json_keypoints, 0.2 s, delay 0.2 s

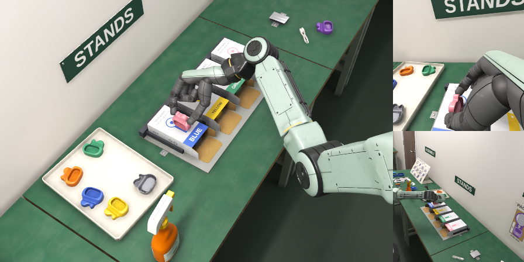R 643 -144 96, 1 68 -73, 100 -1 0, 23, tips 20 26 149, 20 82 150, 8 54 76, -13 52 67. Base. Camera 147 403 1008, 38 -46 -80, -80 -60 -3
{"arm": {"points": [642.4, -226.0, 183.8, 621.6, -143.9, 96.0, 665.0, -144.4, 96.0], "thumb": [19.6, 25.5, 148.6], "index": [20.3, 82.2, 150.3], "middle": [8.2, 53.9, 75.5], "ring": [-13.4, 52.1, 67.4]}, "base": [0.0, 0.0, 0.000]}

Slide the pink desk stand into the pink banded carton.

{"arm": {"points": [642.3, -226.0, 183.9, 617.4, -143.9, 96.1, 668.9, -144.5, 96.1], "thumb": [19.6, 20.0, 148.6], "index": [19.3, 90.3, 150.4], "middle": [8.2, 51.7, 85.4], "ring": [-13.4, 50.9, 74.2]}}
